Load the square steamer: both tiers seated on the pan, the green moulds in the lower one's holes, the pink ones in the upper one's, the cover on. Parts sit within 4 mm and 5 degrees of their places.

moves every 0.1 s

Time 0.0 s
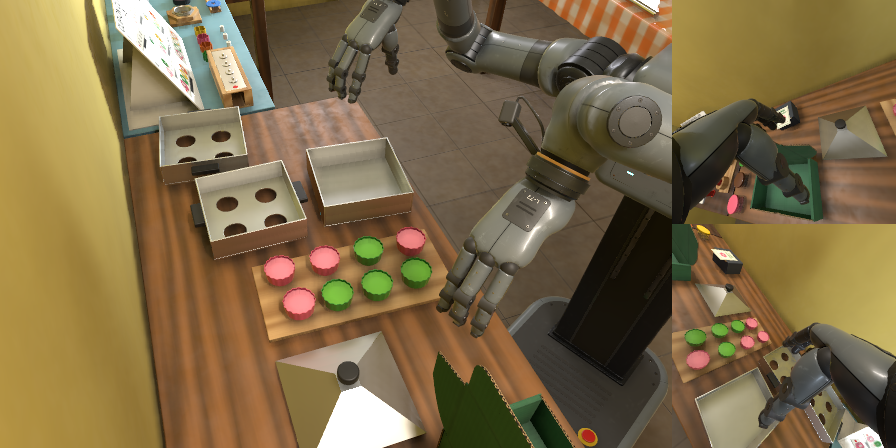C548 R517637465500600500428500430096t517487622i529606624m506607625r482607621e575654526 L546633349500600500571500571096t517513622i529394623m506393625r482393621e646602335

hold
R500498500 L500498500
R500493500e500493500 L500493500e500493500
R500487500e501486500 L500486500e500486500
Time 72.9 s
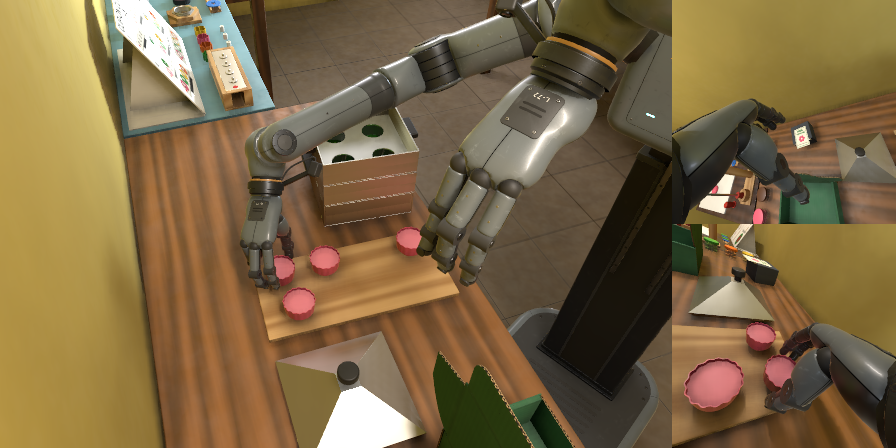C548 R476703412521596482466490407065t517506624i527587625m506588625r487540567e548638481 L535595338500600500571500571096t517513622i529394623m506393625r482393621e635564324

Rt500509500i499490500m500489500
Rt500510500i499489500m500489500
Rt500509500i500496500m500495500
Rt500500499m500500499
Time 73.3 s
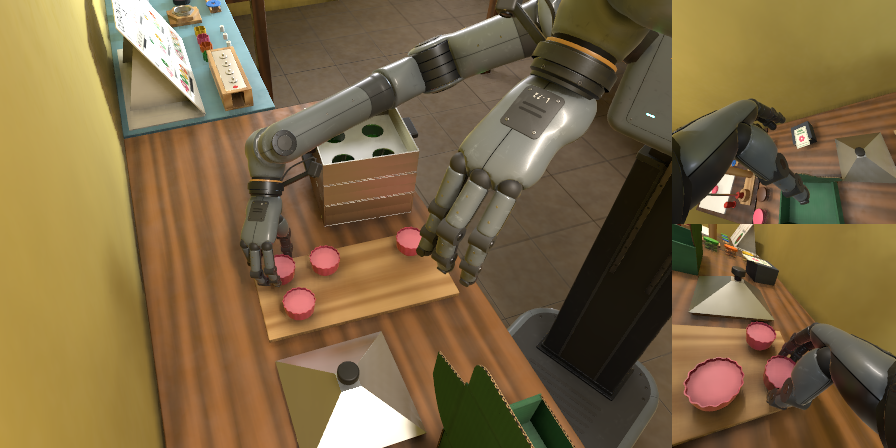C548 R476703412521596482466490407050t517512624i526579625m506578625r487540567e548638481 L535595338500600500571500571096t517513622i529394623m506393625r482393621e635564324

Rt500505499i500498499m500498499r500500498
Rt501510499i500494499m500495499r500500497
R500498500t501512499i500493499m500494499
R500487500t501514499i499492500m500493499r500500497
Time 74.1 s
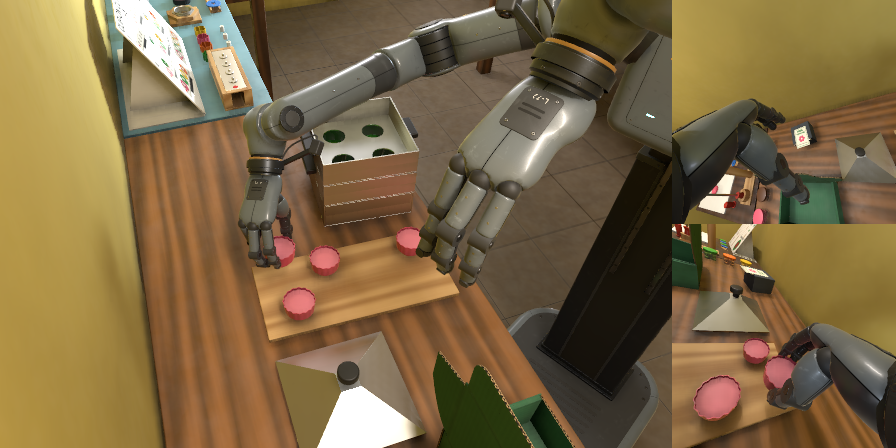C548 R476688413520596482465490407049t517513624i526578625m506577624r487540561e548633489 L535595338500600500571500571096t517513622i529394623m506393625r482393621e635564324

R514453515r500500497
R517455518500501499500
R518456520500502499500
R521460523500502499500r500501498
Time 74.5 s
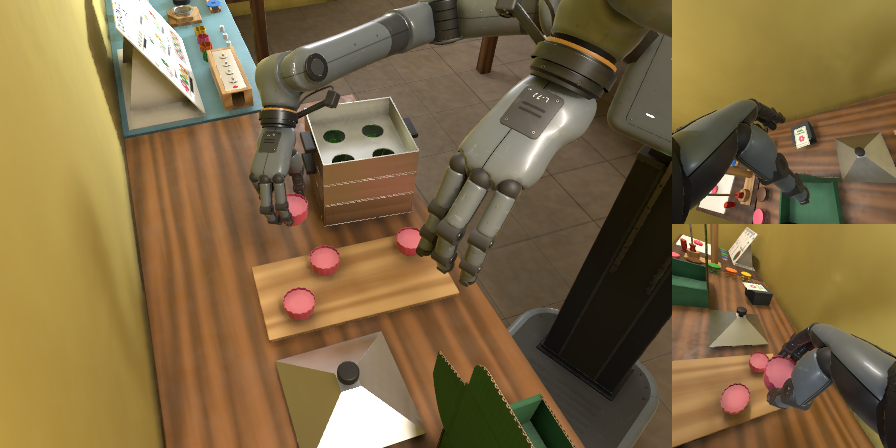C548 R483669420520596481463490408049t517513624i526578625m506577624r487540558e553623503 L535595338500600500571500571096t517513622i529394623m506393625r482393621e635564324

R525465527499502499500
R529472531499503499500
R531480535500503499500r500502499
R532489537500503499500
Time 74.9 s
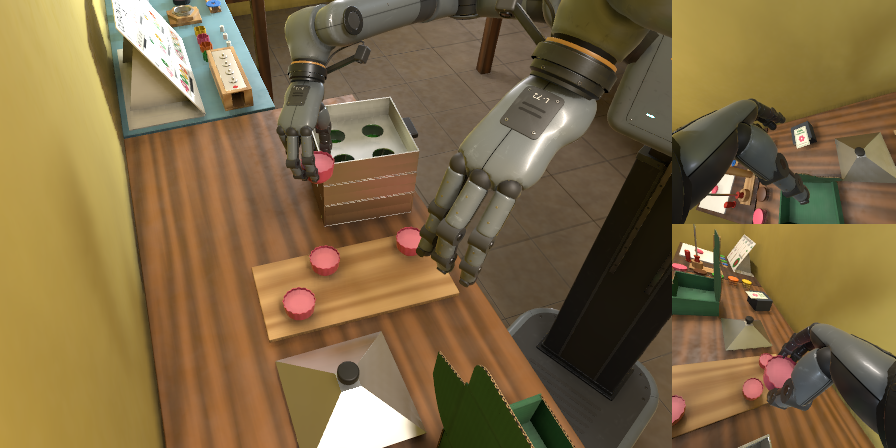C548 R495656433519596480459489410049t517513624i526578625m506577624r487542557e567619516 L535595338500600500571500571096t517513622i529394623m506393625r482393621e635564324

R533495539500504499500e545504523
R534498539500504499500e548505520
R535500540500503499500e550506516
R534501540500503499500
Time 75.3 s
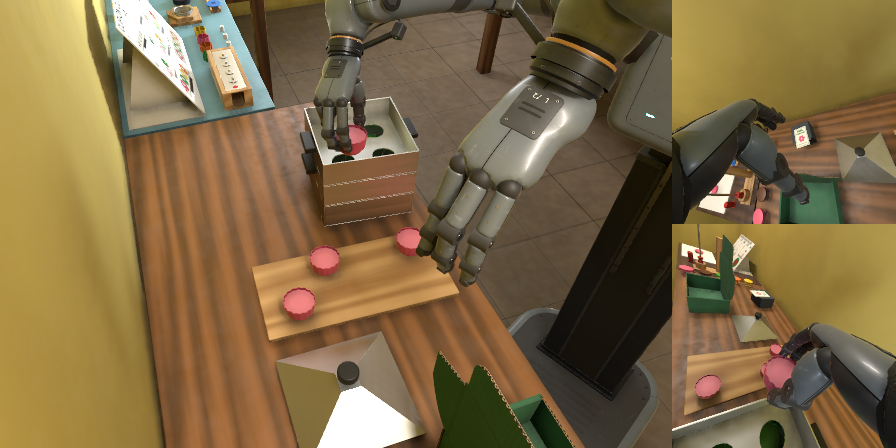C548 R510654450518596478454489412049t517513624i526578625m506577624r486543556e587621525 L535595338500600500571500571096t517513622i529394623m506393625r482393621e635564324

R534501539500504500500e551513504
R532504537500504500500e550518498
R529508534501503499500e542521492
R518514522e527522489
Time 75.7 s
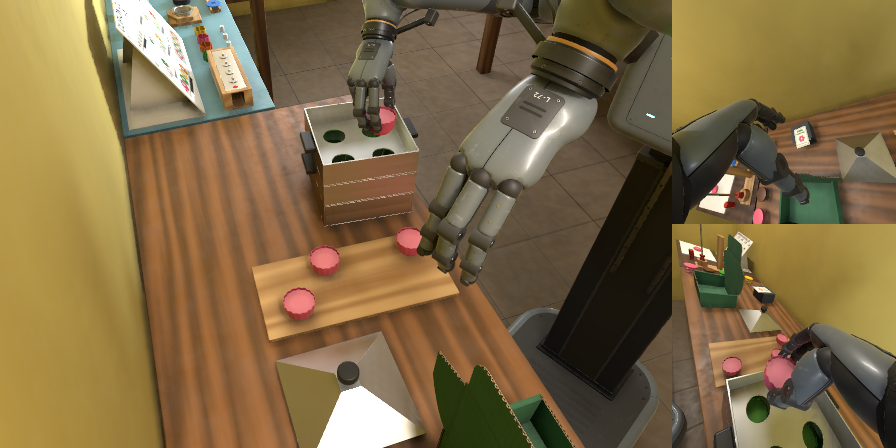C548 R524656465516596478449489415049t517513624i526578625m506577624r486543556e609628525 L535595338500600500571500571096t517513622i529394623m506393625r482393621e635564324

R507519510500501499500e513516491
R501514503e505507496
R500506501e501502499
hold
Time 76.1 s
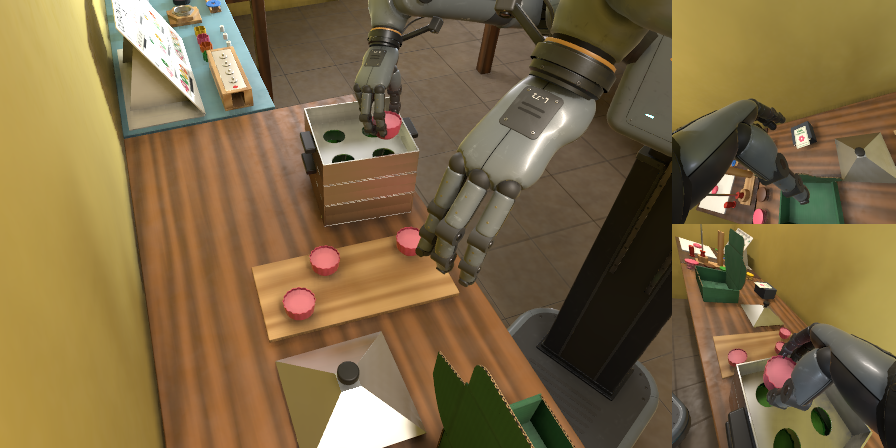C548 R525661468517596478448489415049t517513624i526578625m506577624r486543556e612632523 L535595338500600500571500571096t517513622i529394623m506393625r482393621e635565324

hold
hold
hold
R500512500
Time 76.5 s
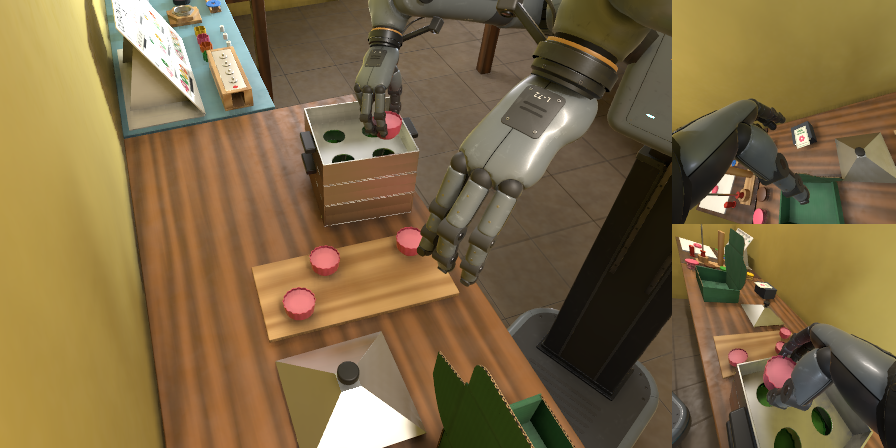C548 R526661468517596478448490415049t517513624i526578625m506577624r486543556e612632523 L535595338500600500571500571096t517513622i529394623m506393625r482393621e635565324

R500524500
R500528500500500499500
R500526500
R500522500
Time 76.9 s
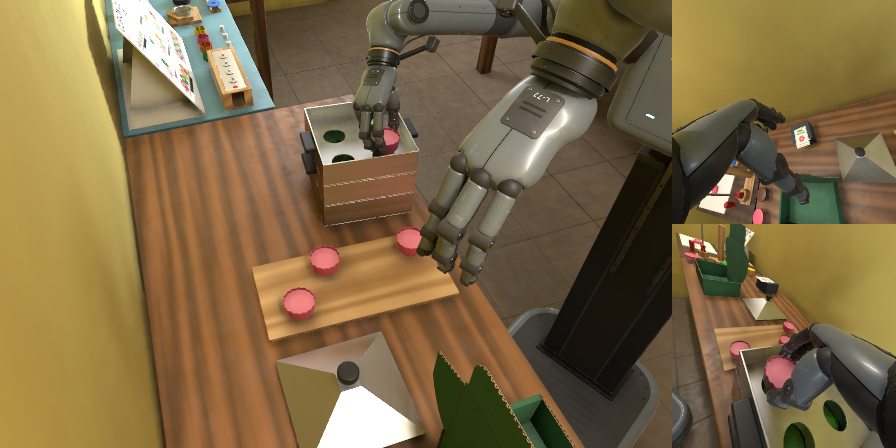C548 R525672468518596478448490415049t517513624i526578625m506577624r486543556e613635521 L535595338500600500571500571096t517513622i529394623m506393625r482393621e635565324

R500515500
R500508500
hold
hold
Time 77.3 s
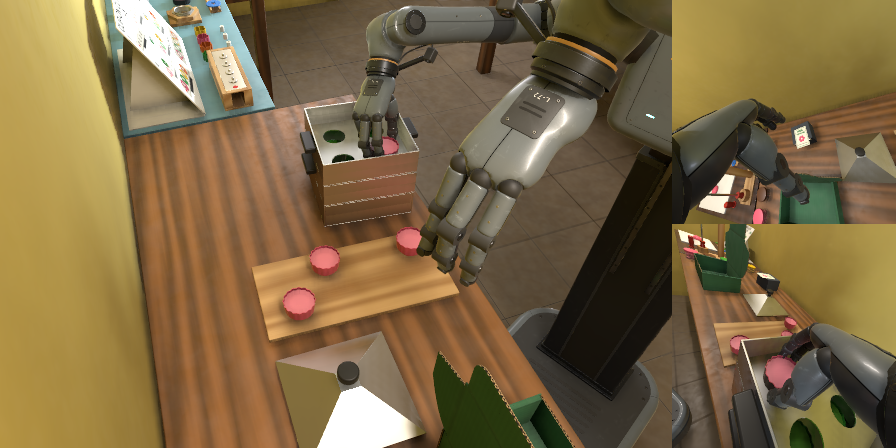C548 R525677468518596478448490415049t517513624i526578625m506577624r486543556e613636520 L535595338500600500571500571096t517513622i529394623m506393625r482393621e635565324

hold
Rt502510499i500494499m500495499
R501501499t500504500i500498500m500498500
Rt500499500i500501500m500501500
Rt500499500i500502500
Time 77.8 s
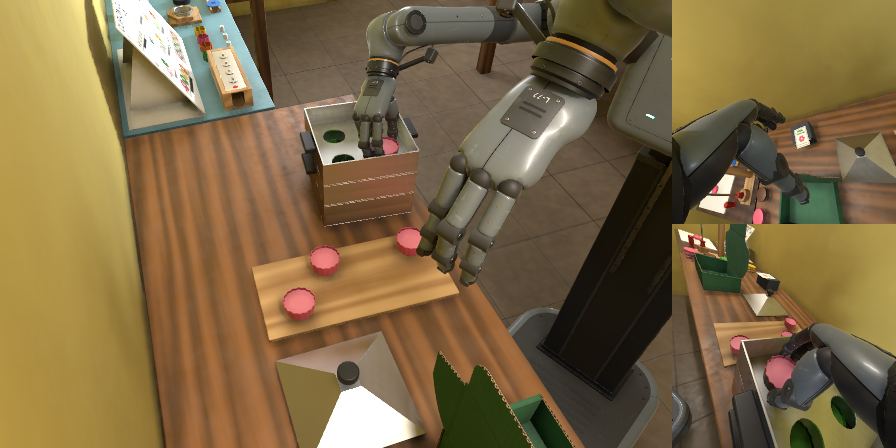C548 R526677468518596478448490415050t516512624i526579625m506578625r486543556e613636520 L535595338500600500571500571096t517513622i529394623m506393625r482393621e635565324

Rt500498500i500502500m500502500
Rt500497500i500502500m500502500
Rt500494500i501506500m500507500r500499502
Rt501493500m500507500r500499505
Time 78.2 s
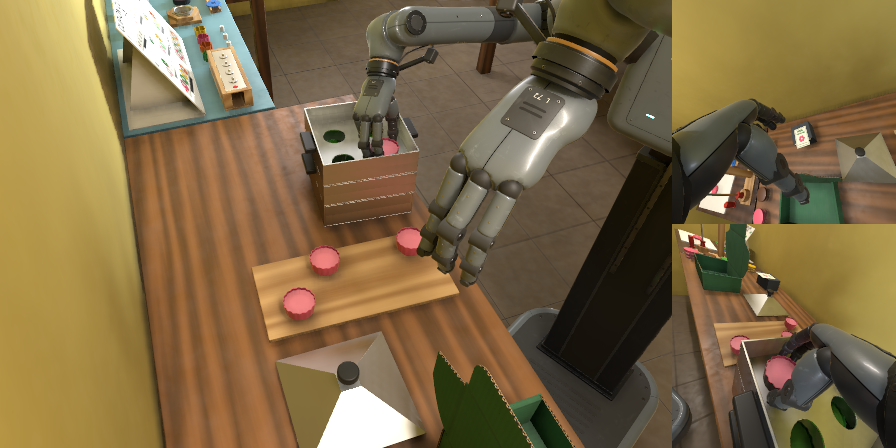C548 R526677468518596478448490415055t516511624i527582625m506581625r486543556e613636520 L535595338500600500571500571096t517513622i529394623m506393625r482393621e635565324

Rt501493500m500505500r500499505
R500499501t500493500m500502500r500499505
R500489501t500494500i500502500m500502500r500499505
R500475499t500498500r500499505
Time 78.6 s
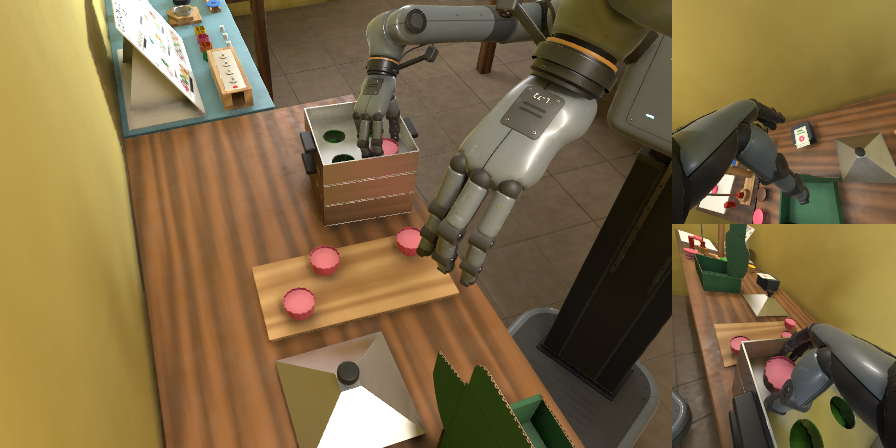C548 R525675468518596478448490415067t517503624i527586625m506587625r487541563e613636521 L535595338500600500571500571096t517513622i529394623m506393625r482393621e635565324

R498464495t500502500m500501500
R494460488502501501500t500504500
R485472473505504502500
R478488460507506502500
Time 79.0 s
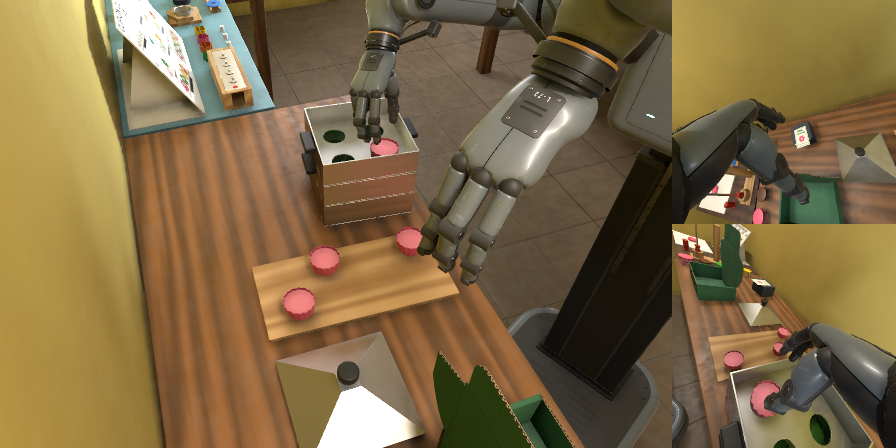C548 R522660462516597481446492416066t517505624i527588625m506588625r487541566e607632523 L535595338500600500571500571096t517513622i529394623m506393625r482393621e635565324

R474496454508506502500
R473499453508506503500
R473503453508507503500
R475507454508507503500
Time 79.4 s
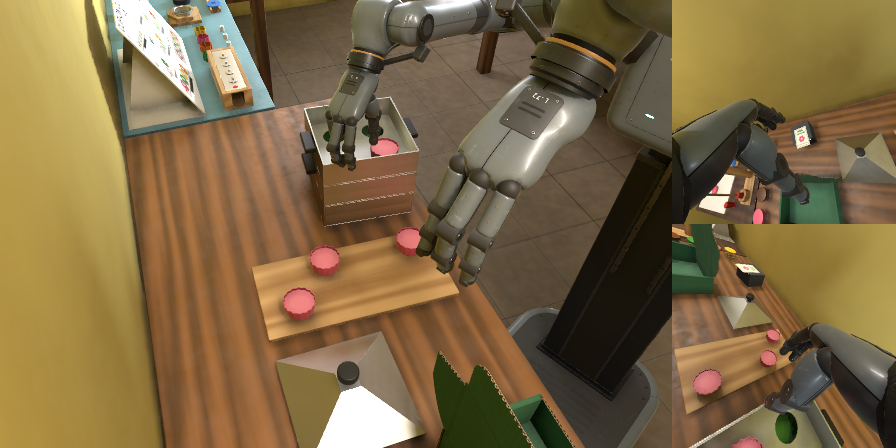C548 R511660442512599492438501421065t517506624i527588625m506588625r487541566e587629521 L535595338500600500571500571096t517513622i529394623m506393625r482393621e635565324

R476516457507506503500
R478526462506505503500
R482537468505505503500
R485543474504504503500
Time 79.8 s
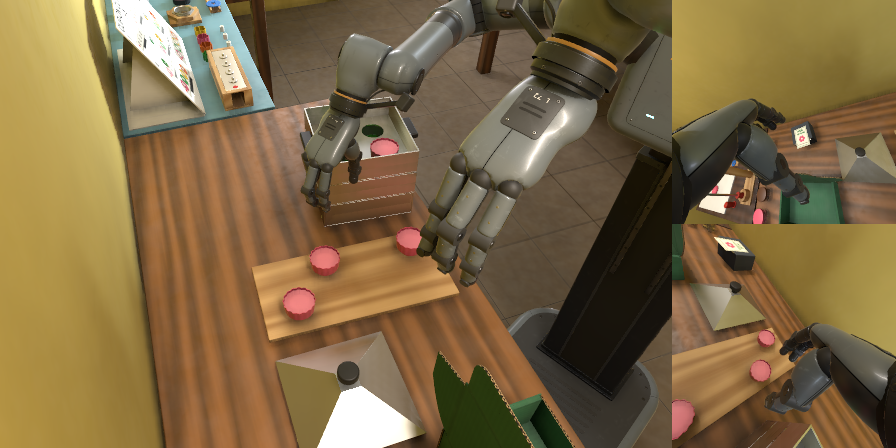C548 R501670426509600502432507427065t517506624i527588625m506588625r487541566e569628514 L535595338500600500571500571096t517513622i529394623m506393625r482393621e635564324

R488545479503503502500
R490544482503503502500
R494537488
R498528494
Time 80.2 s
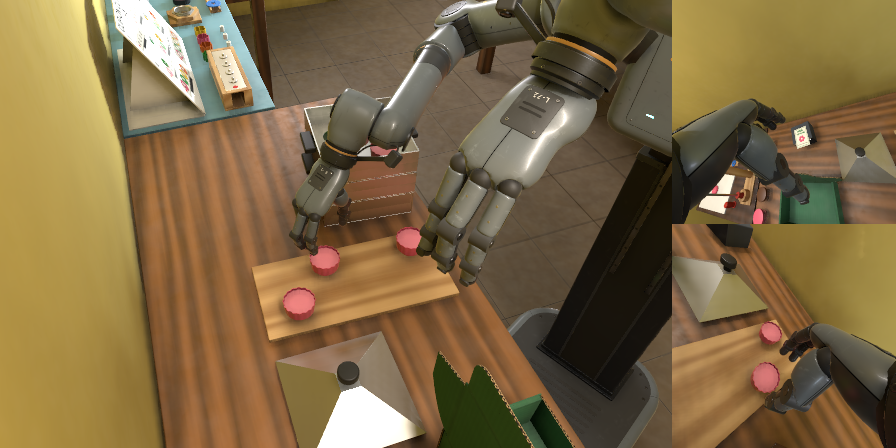C548 R497686419507600506429509430065t517506624i527588625m506588625r487541566e564634506 L535595338500600500571500571096t517513622i529394623m506393625r482393621e635564324

R500516498
hold
hold
hold
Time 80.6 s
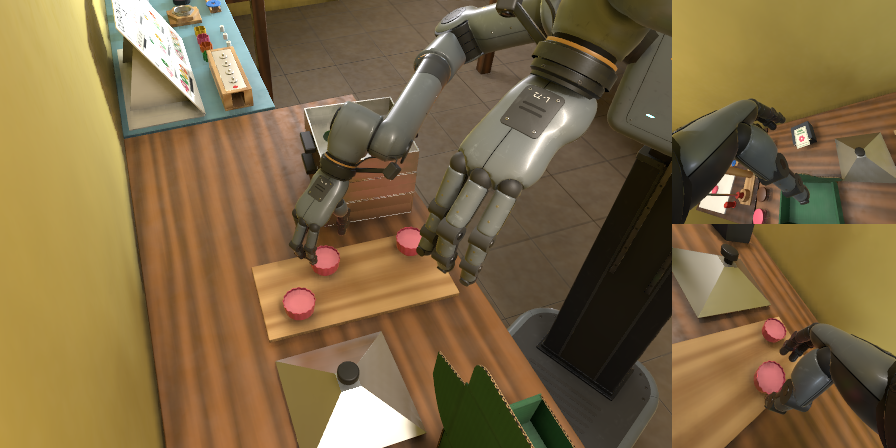C548 R497692418506600506429508430065t517506624i527588625m506588625r487541566e564636505 L535595338500600500571500571096t517513622i529394623m506393625r482393621e635565324

R500512500
R499523499
R499525499
R500521500
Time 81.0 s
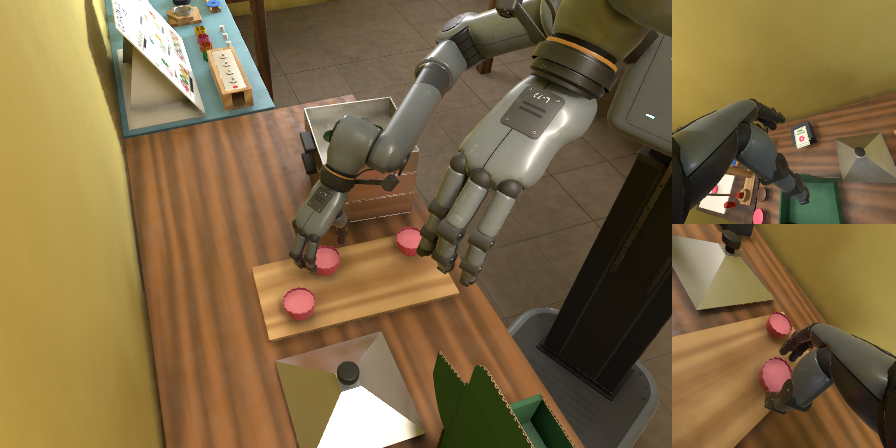C548 R496699417506600506429509430065t517506624i527588625m506588625r487541566e565639503 L535595338500600500571500571096t517513622i529394623m506393625r482393621e635565324

R501513500
R501504500
hold
hold
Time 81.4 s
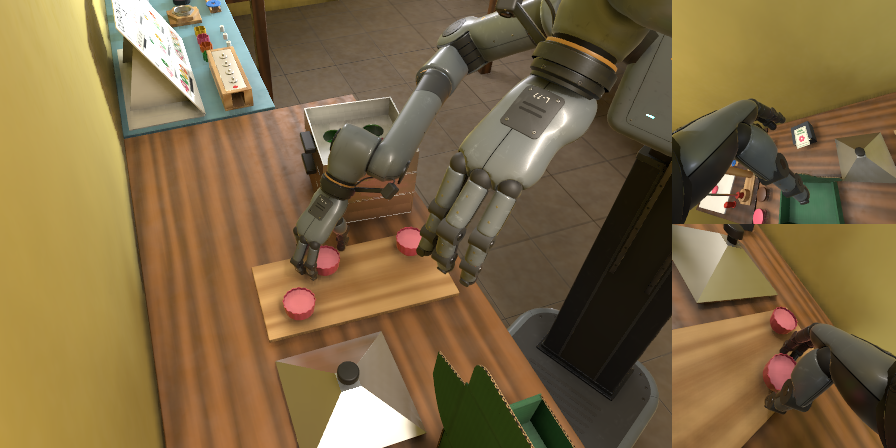C548 R497703418506600506429508430065t517506624i527588625m506588625r487541566e566640502 L535595338500600500571500571096t517513622i529394623m506393625r482393621e635565324

R500500500t500503500i500499500m500497500
R500501500t500508500i499493500m500492500
Rt500512500i499490500m500489500
R500500500t500504500i499490500m500495500
Rt500499500i500496500m500495500
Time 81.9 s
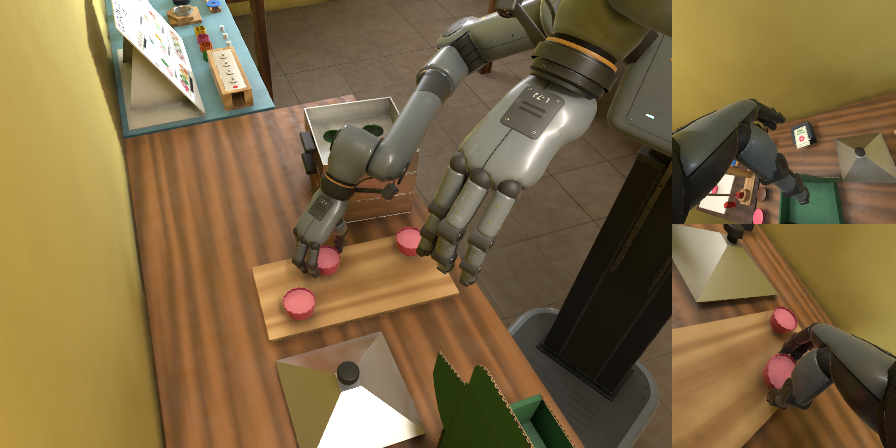C548 R497703418506600506429508430051t517513624i527580625m506580625r487541566e566641502 L535595338500600500571500571096t517513622i529394623m506393625r482393621e635565324

Rt500502499i500500499m500498499
Rt501510499i500499499m500497499r500500498
R500497500t501516499i500497500m500496499r500500497
R500486500t501514499i500495500m500495499
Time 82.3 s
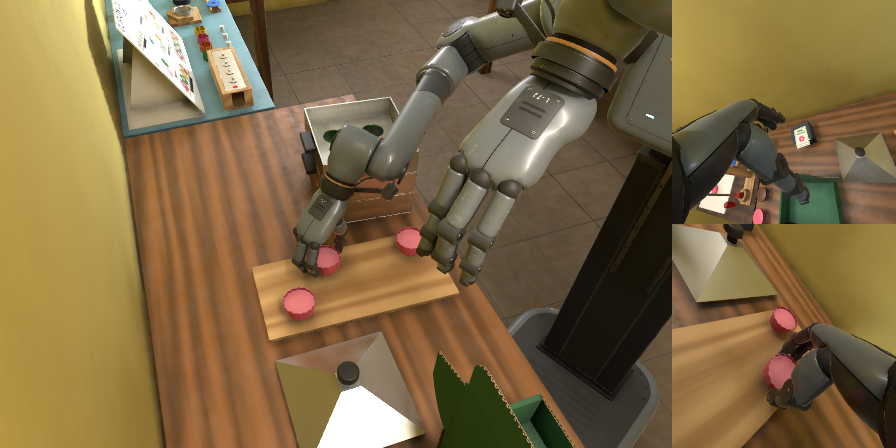C548 R496703418506600506429508430050t517514623i527581625m506579625r487541565e566640502 L535595338500600500571500571096t517513622i529394623m506393625r482393621e635565324

R501472501t500513499i499492500m500492499r500500497
R502458505i499491499m500491498r500500497
R504450509501499500500
R507448516501498500500r500500497
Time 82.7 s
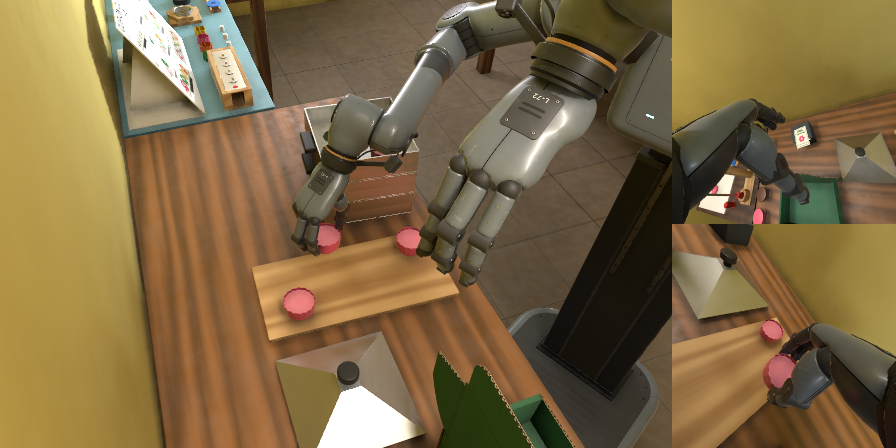C548 R497686420506600506429508430049t517514624i527580625m506579625r487541561e564633507 L535595338500600500571500571096t517513622i529394623m506393625r482393621e635565324

R508450522500497499500
R510452527500497499500
R511454530500497499500t501514498i500494499r500501498
R513460536500496499500
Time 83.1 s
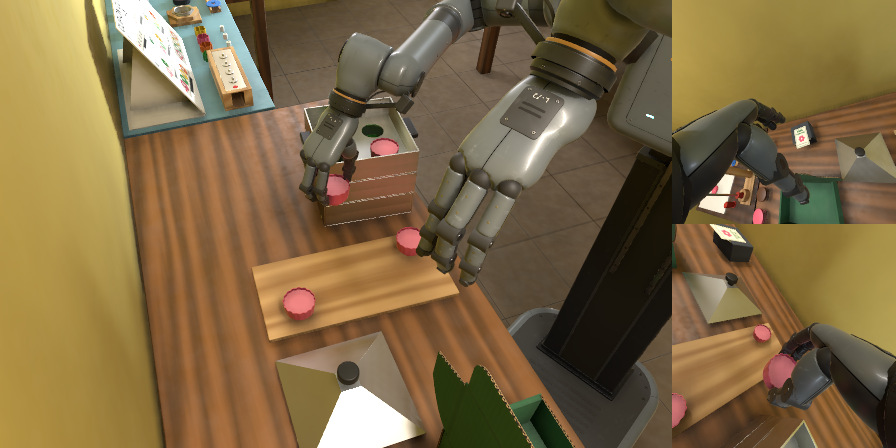C548 R501665431506600506432508427049t517514624i527579625m506579625r487541559e570624516 L535595338500600500571500571096t517513622i529394623m506393625r482393621e635565324

R515467542501496500500
R517478548501496500500r500501498
R518487551501495499500
R519494553500494499500
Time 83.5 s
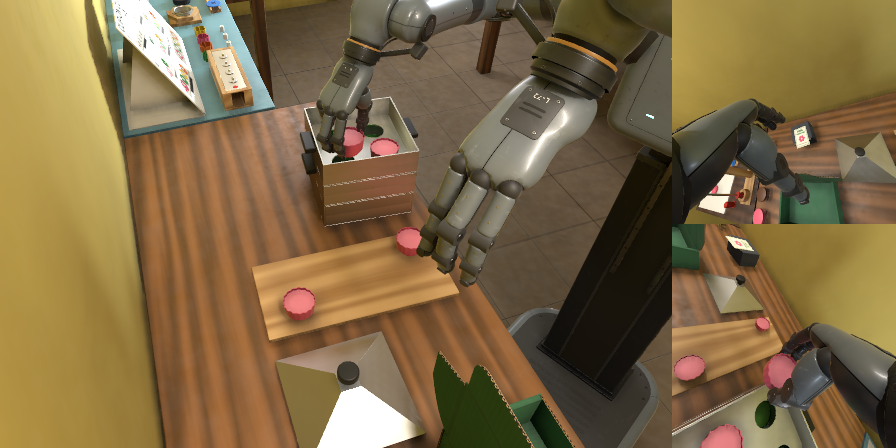C548 R508655451505600506437508422049t517514624i527580624m506579625r486542557e586624524 L535595338500600500571500571096t517513622i529394623m506393625r482393621e635565324

R519499554500494499500
R519501554501495499500
R518500554501495499500e536507500
R518502552501495500500e532513494
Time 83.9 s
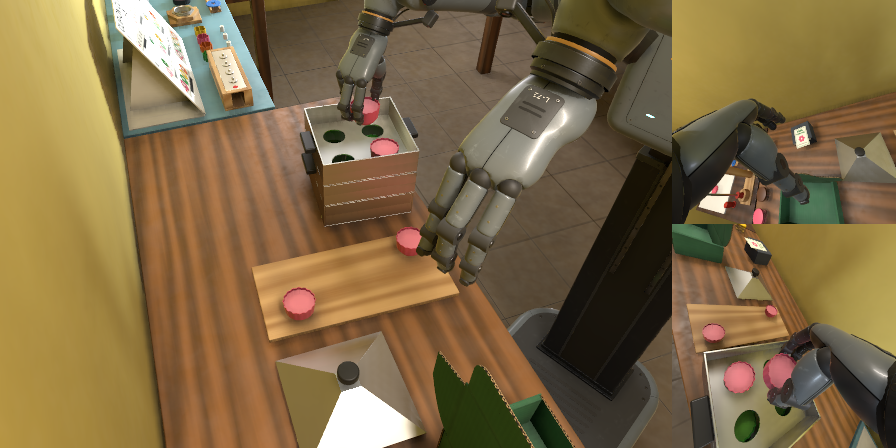C548 R516655474504600507444508418049t517514624i527580624m506579625r486543556e604627525 L535595338500600500571500571096t517513622i529394623m506393625r482393621e635564324

R517506547500495499500e528510495
R511514532500497499500e518505497
R505520516
R501514505
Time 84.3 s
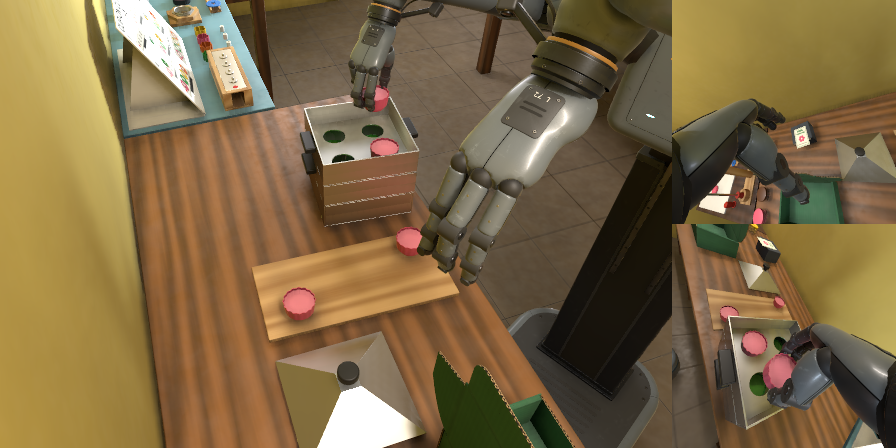C548 R521660488504600507448508415049t517514624i527580624m506579625r486543556e613631524 L535595338500600500571500571096t517513622i529394623m506393625r482393621e635565324

R500505501
hold
hold
R501512500501500500500
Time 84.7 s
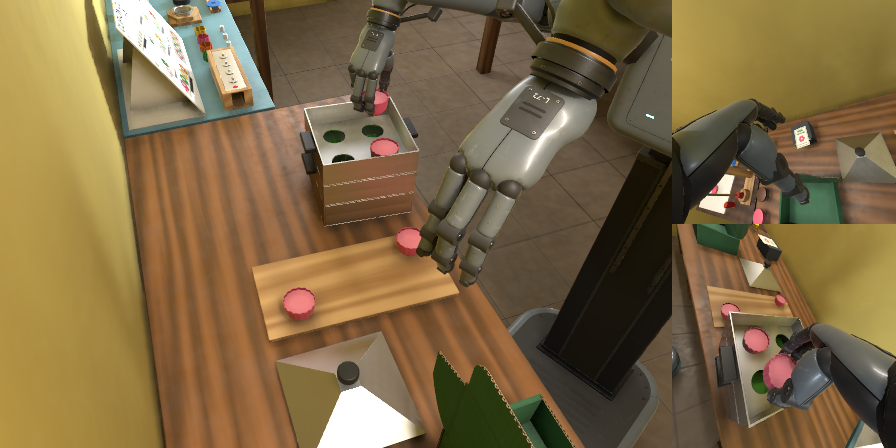C548 R521661488505600507448508415049t517514624i527580624m506579625r486543556e613631523 L535595338500600500571500571096t517513622i529394623m506393625r482393621e635565324

R501525500
R501529500
R500526499500500501500
R500521500
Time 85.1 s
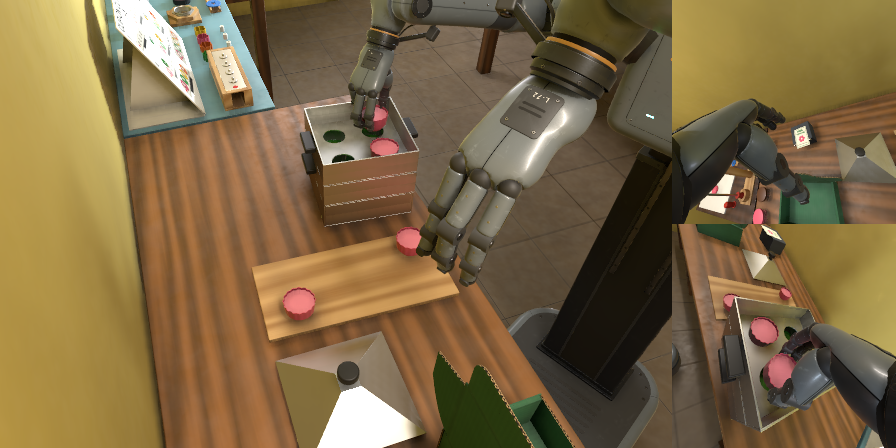C548 R521673488504600508448509415049t517514624i527580624m506579625r486543556e615634522 L535595338500600500571500571096t517513622i529394623m506393625r482393621e635565324

R501515500
R501508500
hold
hold
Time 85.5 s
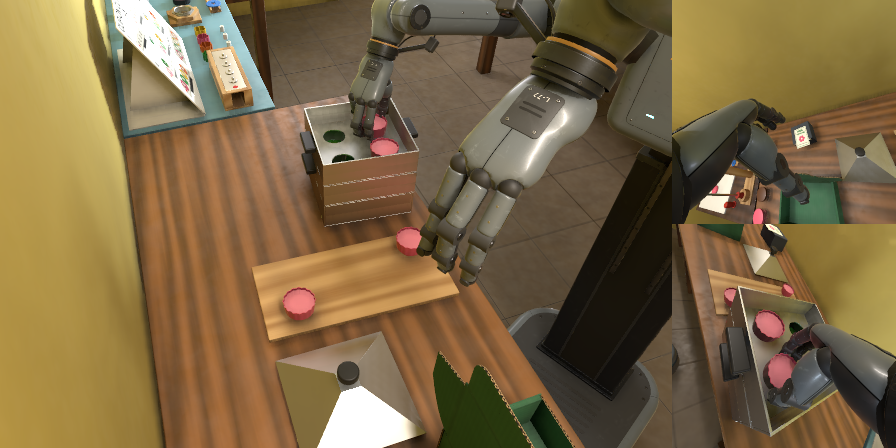C548 R521677488504600508448509415049t517514624i527580624m506579625r486543556e616635521 L535595338500600500571500571096t517513622i529394623m506393625r482393621e635565324

hold
R500500500t501507500i500497500m500496500
Rt500499500i500499500m500499500
Ri500501500m500501500
R500501500t500499500i500502500m500502500
Rt500499500i500503500m500503500
Rt500498500i500504500m500503500
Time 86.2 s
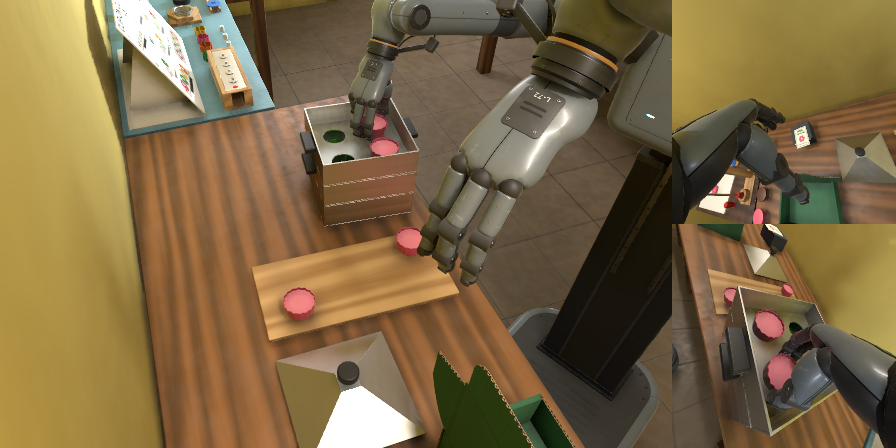C548 R521677488504600508448509415053t517511624i527581624m506581625r486543556e616635521 L535595338500600500571500571096t517513622i529394623m506393625r482393621e635565324

Rt500495500i501507500m500507500r500499504
Rt500496500i501508500m500507500r500499505
Rm500507500r500500506
R500499500i501506500m500506500r500499506
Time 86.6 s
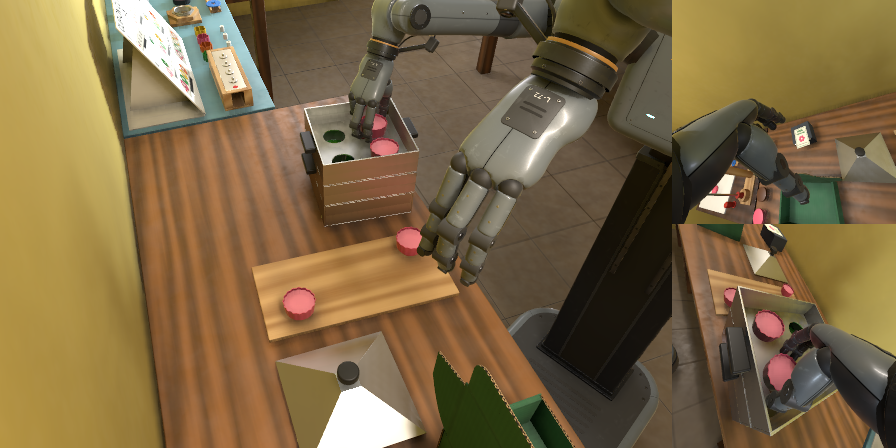C548 R521677488504600508448509415063t517507624i527588625m506587624r487542561e616635521 L535595338500600500571500571096t517513622i529394623m506393625r482393621e635565324

R500488500t500499500m500505500r500499505
R499474498t500499500i500501500m500502500r500499504
R497463491500498501500i500497500m500498500
R494460482500496502500m500497500
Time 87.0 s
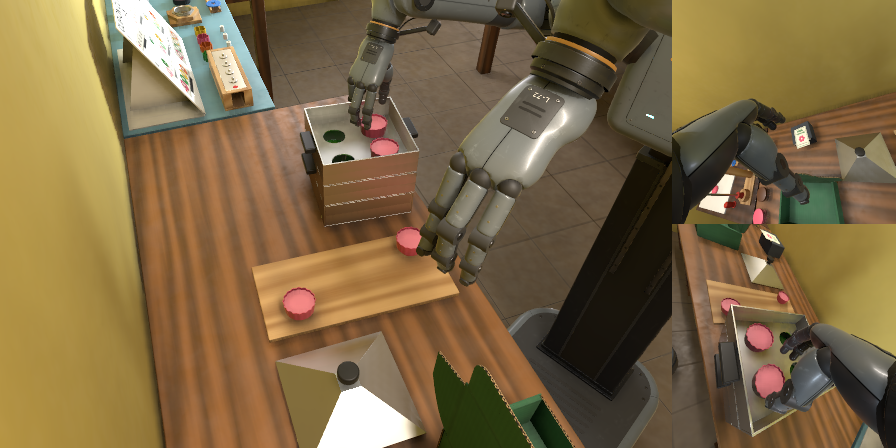C548 R520665486502600508449508414067t516506624i527589625m506590625r487541566e614633522 L535595338500600500571500571096t517513622i529394623m506393625r482393621e635565324

R489472467499494503500
R484488455498492504500i500499500
R482497450498490505500
R482500449498490505500
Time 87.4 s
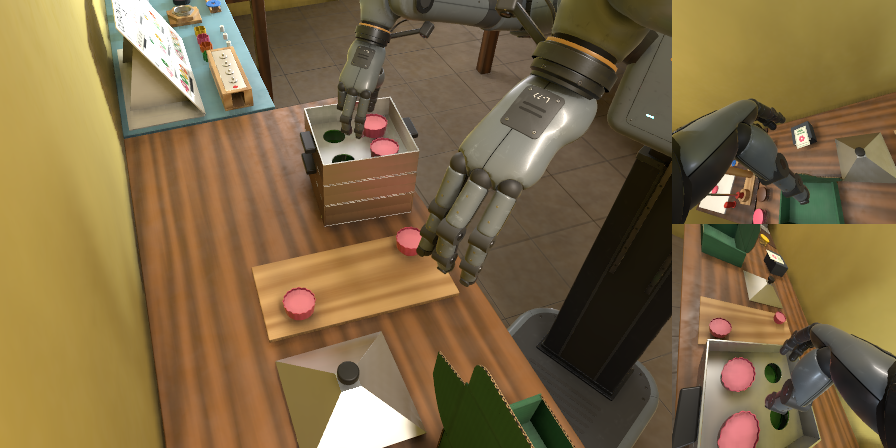C548 R513659466496600506461504408065t516506624i527588625m506588625r487541566e602633522 L535595338500600500571500571096t517513622i529394623m506393625r482393621e635565324

R483500450499491506500
R483500450498491506500
R482500449498490506500
R482500449498490506500
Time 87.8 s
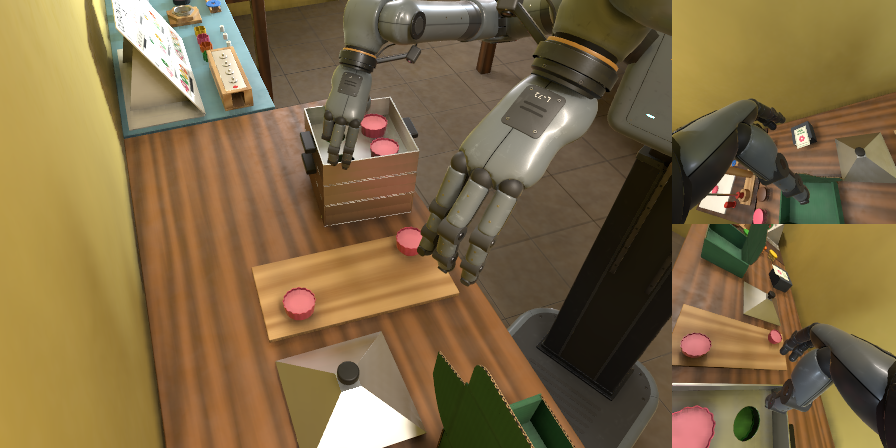C548 R505659444487599503474499403065t516506624i527588625m506588625r487541566e586634519 L535595338500600500571500571096t517513622i529394623m506393625r482393621e635565324

R482501450498491506500
R482502450497491505500
R482507450497491506500
R483513451498491506500
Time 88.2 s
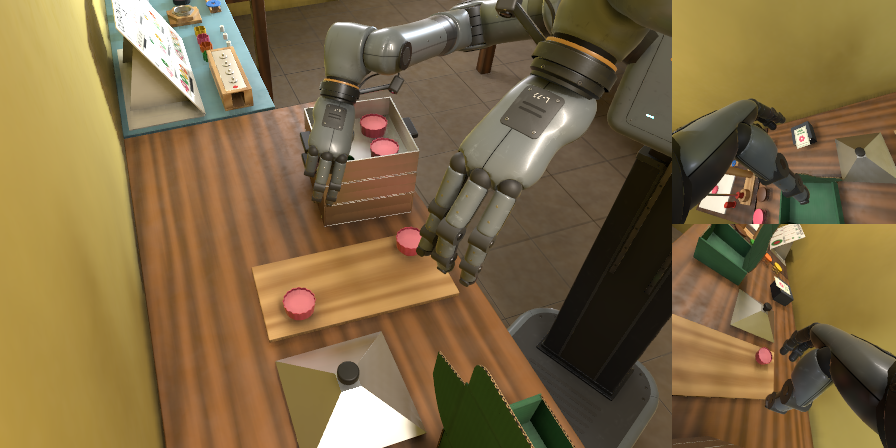C548 R497662422479598498488495401065t516506624i527588625m506588625r487541566e570634511 L535595338500600500571500571096t517513622i529394623m506393625r482393621e635565324

R483521454498491506500
R484527457498491505500
R486533460498492505500
R487537464498493505500
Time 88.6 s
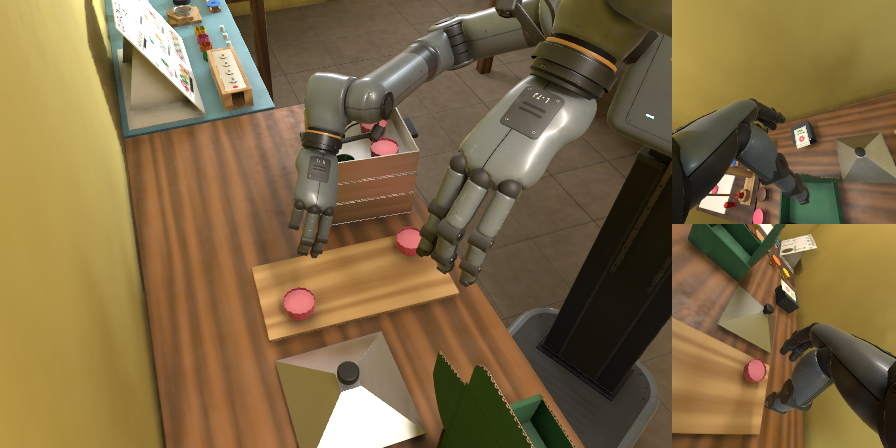C548 R490674404474596493501493400065t516506624i527588625m506588625r487541566e559637499 L535595338500600500571500571096t517513622i529394623m506393625r482393621e635565324

R488540467498494504500
R490539470498495504500
R494534480498496503500
R498526490
